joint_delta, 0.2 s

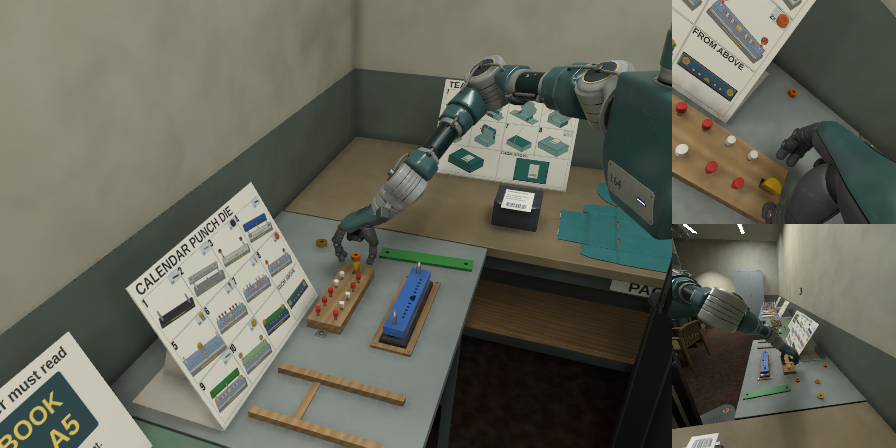R joints 57 73 -93 106 25 -53 93, 486 -365 865, 0 1 -100, 88 -47 0, 50, tips 15 14 125, 24 79 125, 6 79 125, -10 40 66, -21 40 59. Torso joints 793. Base. Camera 676 831 1632, -10 -87 -49, -99 12 0

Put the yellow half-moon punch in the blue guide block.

R501500500499503501498501t500500500i500500500r500500499l500499500
